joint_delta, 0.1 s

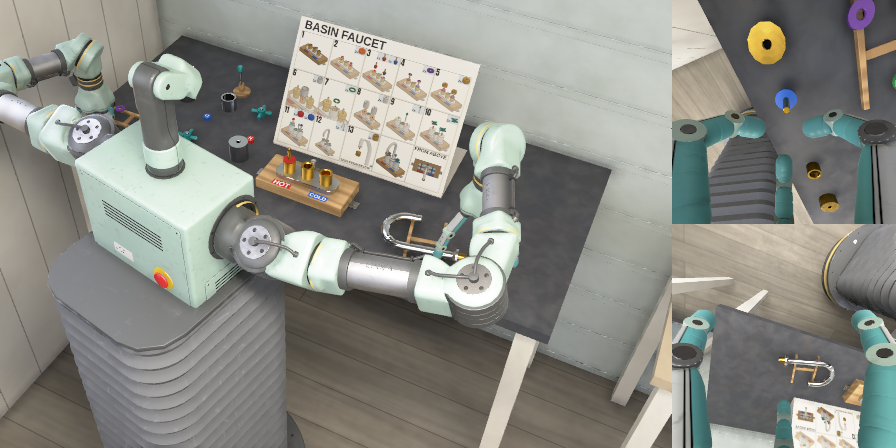R joints 128 77 -108 108 -126 133 72, 375 -453 1108, 0 0 -100, 0 100 0, 142, tips 0 -82 147, 71 41 147, -71 41 147. L joints 110 100 -118 108 -126 101 -1, 291 567 910, 0 -1 -100, 93 36 0, 42, tips 0 29 133, 25 -14 133, -25 -14 133. Torso joints 382. Base. Camera -656 -847 2205, 58 41 -71, 60 -80 3

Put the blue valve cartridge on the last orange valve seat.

Rt500500500 L498501500496497498496501i499500500m500501500 B500500500
